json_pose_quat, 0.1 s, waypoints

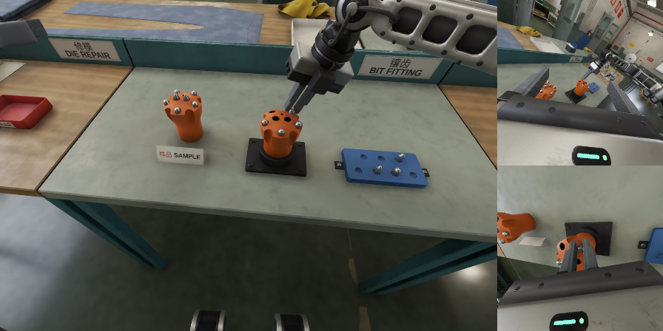R 525 -80 138, 10 32 -94, 8 -95 -31, 13. L 411 294 329, 56 -82 -7, -78 -56 27, 110. Base. Camera 115 3 450, 61 2 -79, 4 -100 0
{"right": {"position": [0.525, -0.080, 0.138], "rotation": [0.161, -0.985, -0.032, -0.057], "gripper": 0.013}, "left": {"position": [0.411, 0.294, 0.329], "rotation": [0.397, 0.687, -0.250, 0.555], "gripper": 0.110}, "base": [0.000, 0.000, 0.000]}

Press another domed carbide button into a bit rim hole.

{"right": {"position": [0.527, -0.082, 0.143], "rotation": [0.162, -0.984, -0.031, -0.062], "gripper": 0.023}}
